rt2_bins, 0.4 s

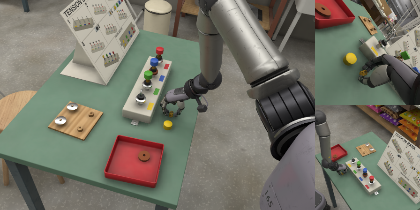R 219 -468 15, 0 0 -100, 94 -34 0, 18, tips 13 24 104, 20 55 105, 6 55 105, -8 34 55. Base. Camera 399 200 724, -13 -70 -70, -99 9 10

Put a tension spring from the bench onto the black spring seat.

0 128 128 128 128 128 128 230 128 130 128 128 124 128 128 124 128 128 128 128 128 128 128
